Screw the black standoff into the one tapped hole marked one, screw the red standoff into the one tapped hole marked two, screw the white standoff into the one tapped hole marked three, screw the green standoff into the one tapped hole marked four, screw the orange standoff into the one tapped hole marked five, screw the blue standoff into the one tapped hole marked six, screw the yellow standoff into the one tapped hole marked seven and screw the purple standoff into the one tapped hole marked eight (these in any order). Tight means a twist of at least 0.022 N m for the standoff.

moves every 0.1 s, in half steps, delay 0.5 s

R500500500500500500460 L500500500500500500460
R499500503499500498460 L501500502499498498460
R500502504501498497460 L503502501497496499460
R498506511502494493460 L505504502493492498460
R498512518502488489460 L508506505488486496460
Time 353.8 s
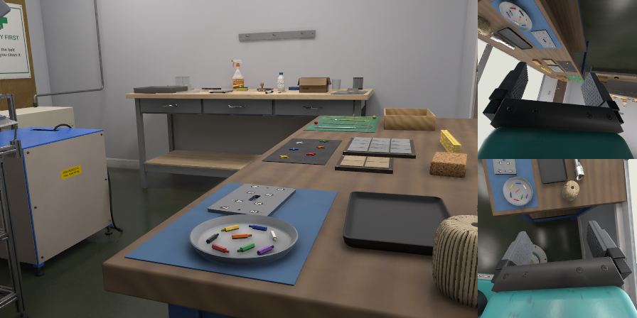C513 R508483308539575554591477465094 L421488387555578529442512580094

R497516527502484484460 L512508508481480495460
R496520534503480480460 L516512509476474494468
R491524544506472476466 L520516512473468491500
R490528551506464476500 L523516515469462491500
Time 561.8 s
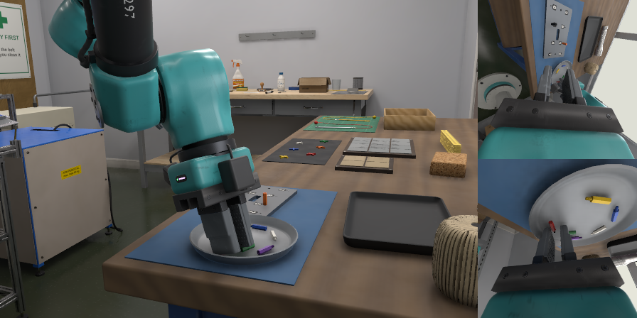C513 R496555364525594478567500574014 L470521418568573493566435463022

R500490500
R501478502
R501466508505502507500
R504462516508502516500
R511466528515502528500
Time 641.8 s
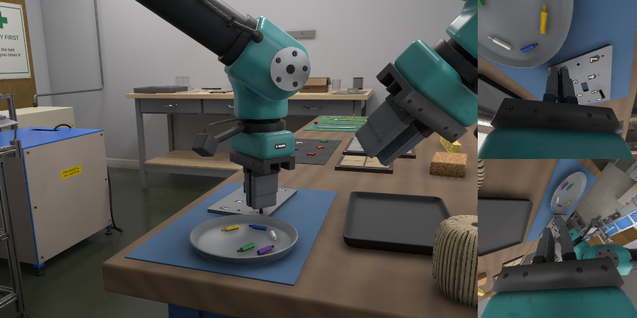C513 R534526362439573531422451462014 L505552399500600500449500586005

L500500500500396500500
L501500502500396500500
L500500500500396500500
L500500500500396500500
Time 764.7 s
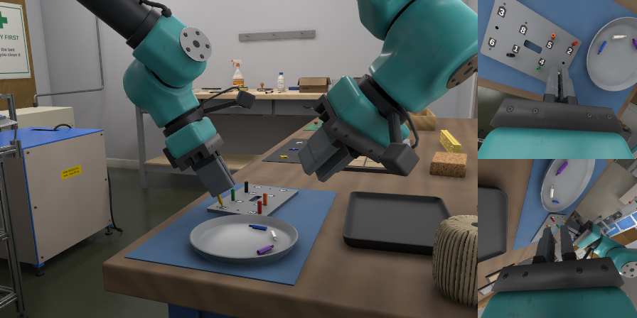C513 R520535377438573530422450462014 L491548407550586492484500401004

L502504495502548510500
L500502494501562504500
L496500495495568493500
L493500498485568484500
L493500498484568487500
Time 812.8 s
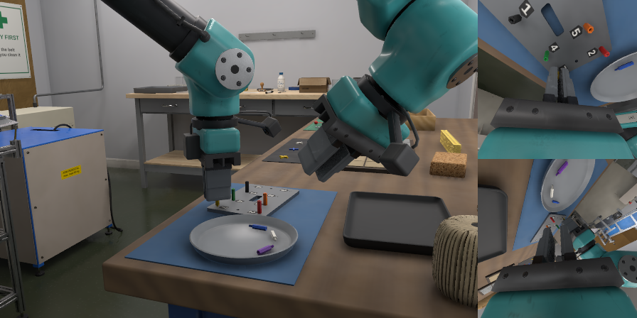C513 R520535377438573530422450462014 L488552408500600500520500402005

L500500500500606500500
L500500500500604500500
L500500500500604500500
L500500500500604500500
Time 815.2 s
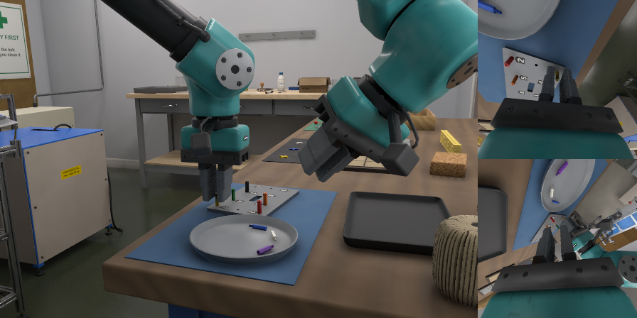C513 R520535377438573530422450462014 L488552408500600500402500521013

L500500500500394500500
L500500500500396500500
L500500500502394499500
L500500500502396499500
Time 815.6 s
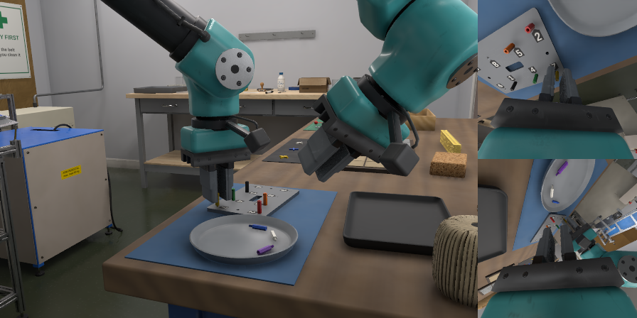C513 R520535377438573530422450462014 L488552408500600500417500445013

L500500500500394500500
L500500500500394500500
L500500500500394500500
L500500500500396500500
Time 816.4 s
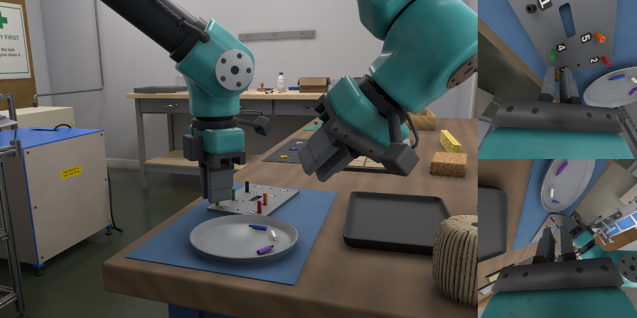C513 R520535377438573530422450462014 L488552408500600501558501419013

L500500500502396499500
L500500500502394499500
L500500500500396500500
L500500500500398500500
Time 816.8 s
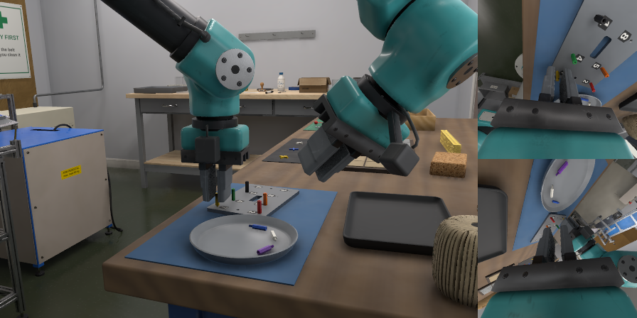C513 R520535377438573530422450462014 L488552408500600500599500485013

L500500500500396500500
L500500500500394500500
L500500500500412500500
L500500500500438500496
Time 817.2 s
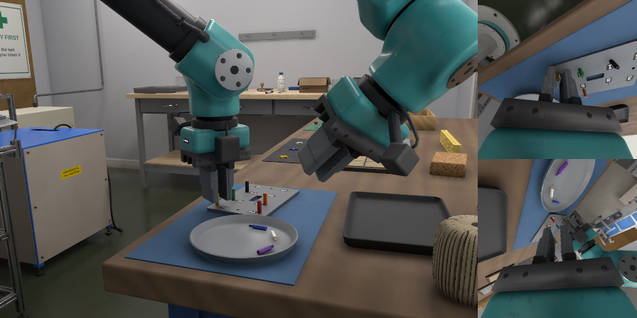C513 R520535377438573530422450462014 L488552408500600500580500560013

L500500500500478500500
L500500500500520500500
L500500500500558500497
L500500500500588500500
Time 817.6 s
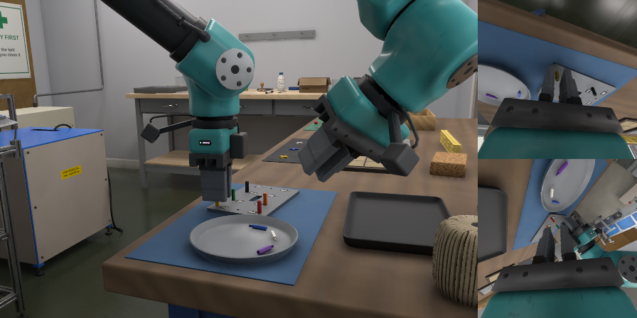C513 R520535377438573530422450462014 L488552408500600500515500599013

L500500500500602500500
L500500500500604500500
L500500500500606500500
L500500500500606500500
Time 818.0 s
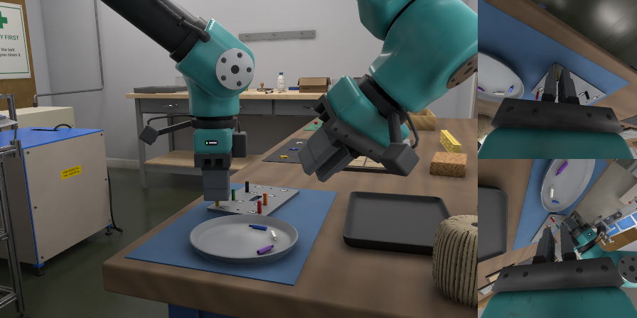C513 R520535377438573530422450462014 L488552408500600500504500600008

L500500500500606500500
L500500500498606501500
L500500500498606501500
L500500500500606500500
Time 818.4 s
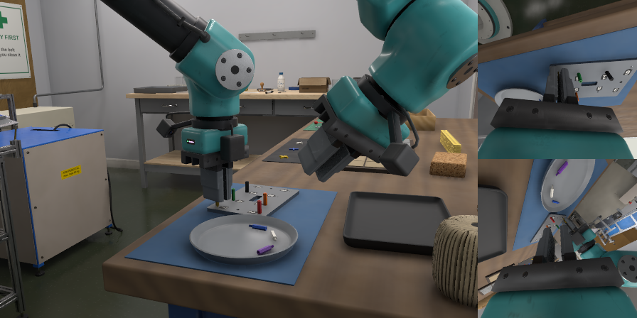C513 R520535377438573530422450462014 L488552408500600500569500572005

L500500500500606500500
L500500500500604500500
L500500500500604500500
L500500500500604500500
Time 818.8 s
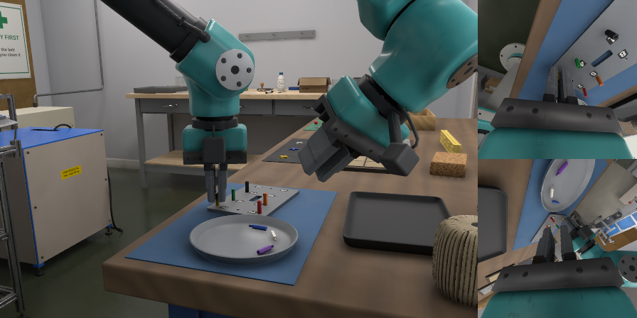C513 R520535377438573530422450462014 L488552408500600500600500501005

L500500500500604500500
L500500500500606500500
L500500500500606500500
L500500500501604502500
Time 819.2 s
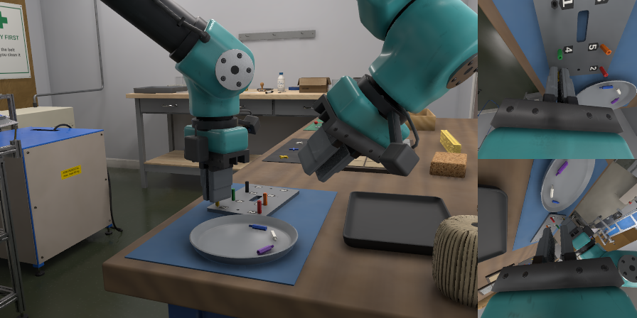C513 R520535377438573530422450462014 L488552408500600500570500429005

L500500500501606502500
L500500500498604501500
L500500500498604501500
L500500500500606500500
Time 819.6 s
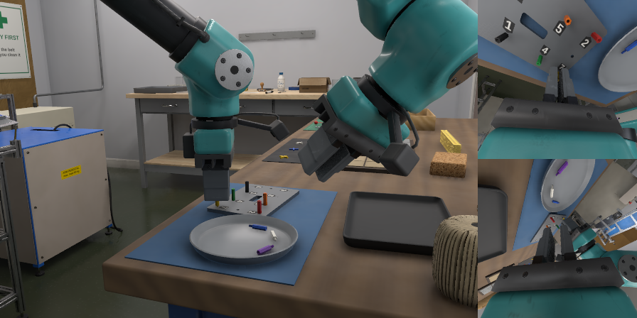C513 R520535377438573530422450462014 L488552408500600500488500401005

L500500500500606500500
L500500500499604498500
L500500500499606498500
L500500500500604500500
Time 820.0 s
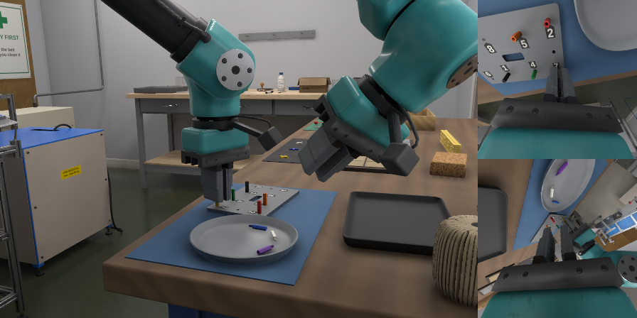C513 R520535377438573530422450462014 L488552408500600500427500431005

L500500500500604500500
L500500500500594500500
L500500500500570500500
L500500500500544500500
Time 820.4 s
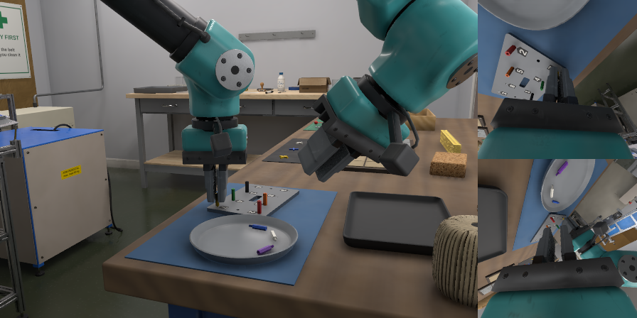C513 R520535377438573530422450462014 L488552408500600500401500515005

L500500500500520500500
hold
hold
L500500500500480500510
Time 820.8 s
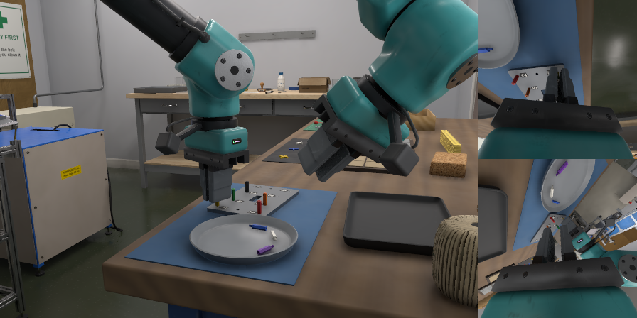C513 R520535377438573530422450462014 L488552408500600500431500572005

L500500500500458500508
L500500500500430500500
L500500500500406500500
L500500500500396500500
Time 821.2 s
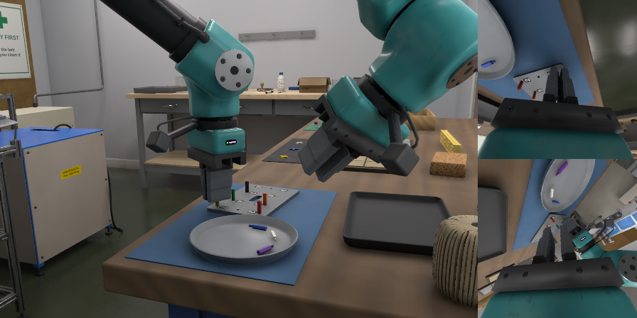C513 R520535377438573530422450462014 L488552408500600501447500585005

L500500500500396500500
L500500500500396500500
L500500500500396500500
L500500500500396500500
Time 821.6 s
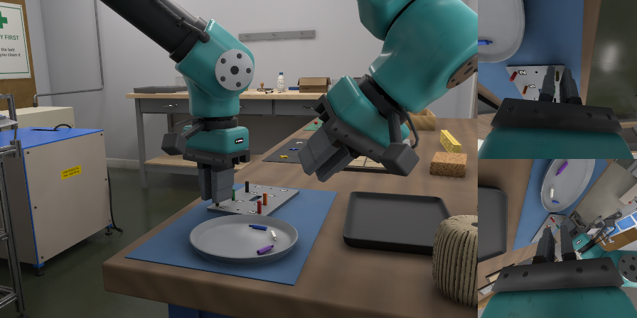C513 R520535377438573530422450462014 L488552408500600500424500564013

L500500500501396502500
L500500500501394502500
L500500500502394499500
L500500500502396499500
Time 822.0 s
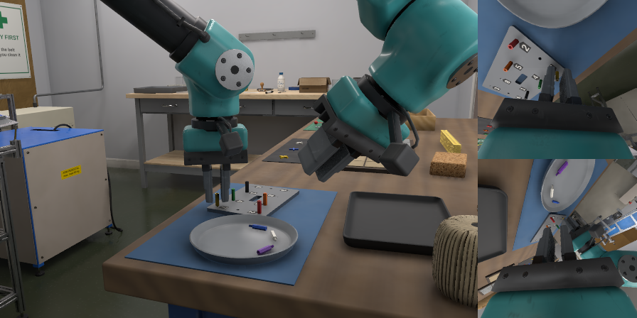C513 R520535377438573530422450462014 L488552408500600500402500481013

L500500500500396500500
L500500500500394500500
L500500500500396500500
L500500500500396500500
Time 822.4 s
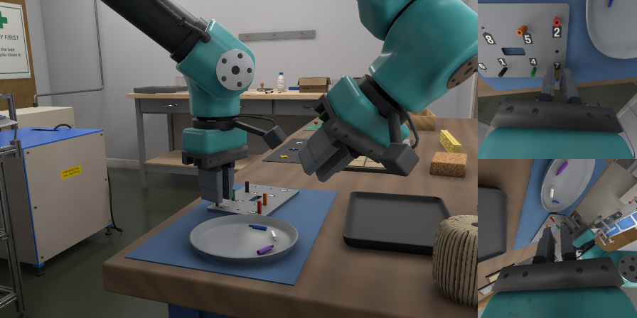C513 R520535377438573530422450462014 L488552408500600500446500416013

L500500500500396500500
L500500500500394500500
L500500500500396500500
L500500500500396500500
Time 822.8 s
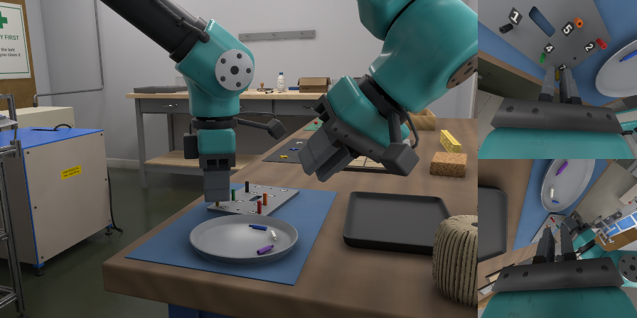C513 R520535377438573530422450462014 L488552408500600500522501402013

L500500500502396499500
L500500500502394499500
L500500500500396500500
L500500500500396500500
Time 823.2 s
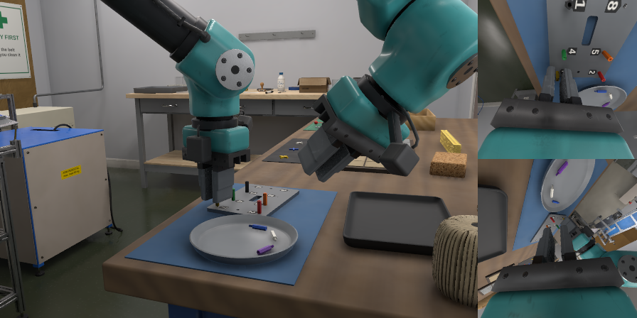C513 R520535377438573530422450462014 L488552408500600500585500447013

L500500500500396500500
L500500500500396500500
L500502500500396500500
L500500500500396500500
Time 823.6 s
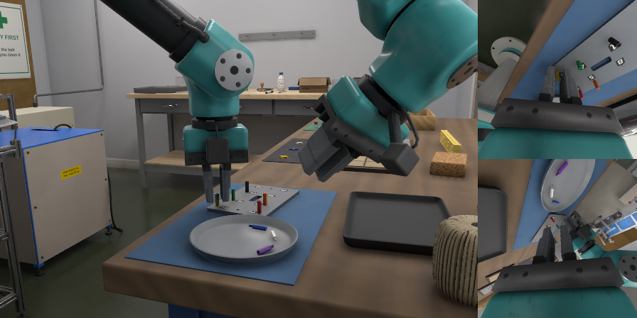C513 R520535377438573530422450462014 L488552408500600501597500525013

L500500500500414500500
L500500500502440499496
L500500500502478499500
L500500500500520500497
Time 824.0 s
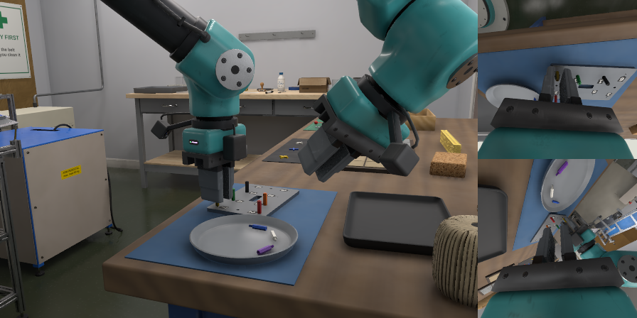C513 R520535377438573530422450462014 L488552408500600500551500586013

L500500500498558501497
L500500500500588500500
L500500500500600500500
L500500500500606500500
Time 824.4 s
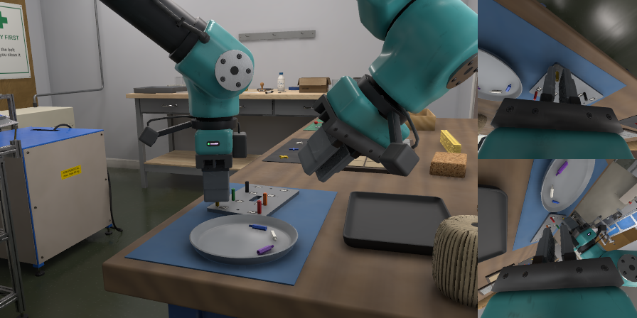C513 R520535377438573530422450462014 L488552408500600500497500600008

L500500500500604500500
L500500500500606500500
L500500500498604501500
L500500500498604501500
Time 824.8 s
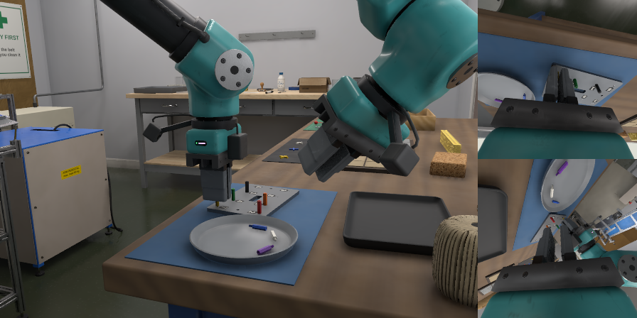C513 R520535377438573530422450462014 L488552408500600500536500593005

L500500500500606500500
L500500500500606500500
L500500500500606500500
L500500500500604500500
